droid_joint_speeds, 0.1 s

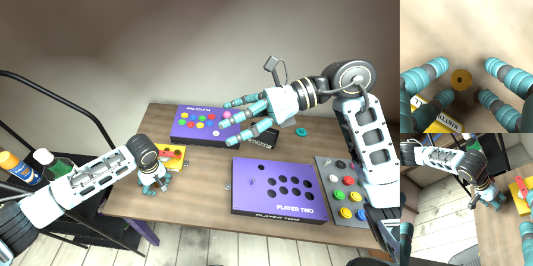R joints 21 39 -3 124 -79 86 -97, 403 -110 380, 7 89 -45, 85 -29 -44, 112, tips 19 -66 131, 19 66 131, -19 66 131, -19 -66 131. L joints 42 30 -68 93 49 -87 -3, 434 109 41, 0 0 -100, -50 86 0, 32, tips 19 24 131, 19 -24 131, -19 -21 130, -19 21 130. Torso joints 786. Base. Head -7 50. Camera 130 -10 681, 63 -8 -77, -12 -99 0

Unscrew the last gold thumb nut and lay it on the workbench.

[0.00, 0.00, 0.00, 0.00, 0.00, 0.00, 0.00, 0.00, 0.000, 0.000, 0.000, 0.000, 0.000, 0.000, 0.000, 0.000, 0.000, 0.000, 0.000, 0.000, 0.33, 0.21, -0.12, 0.31, 0.33, -0.10, -1.59, 0.71, 0.000, 0.000, 0.000, 0.000, 0.000, 0.000, 0.000, 0.000, 0.000, 0.000, 0.014, 0.002, 0.000, 0.000, 0.000, 0.00, 0.00, 0.00]
